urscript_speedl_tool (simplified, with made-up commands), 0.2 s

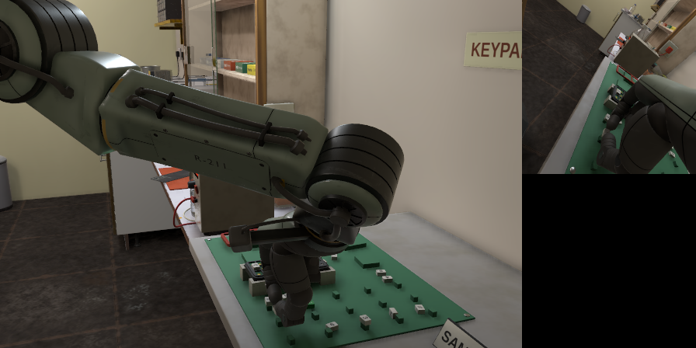R 23 322 556, -3 99 14, -24 -14 96, 0, tips 22 42 129, 24 68 131, 8 54 78, -13 50 70. Base. Camera 342, 0 26 97, 100 1 0

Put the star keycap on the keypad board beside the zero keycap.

speedl(in_tool([-0.001, 0.006, -0.010, 0.00, 0.00, 0.00]), a=5)
rq_move(255)
set_thumb([-0.005, -0.009, 0.003])
set_index([-0.005, 0.007, 0.001])
set_middle([0.000, -0.003, 0.007])
set_ring([0.000, -0.007, 0.008])
set_base([0.000, 0.000, 0.00])
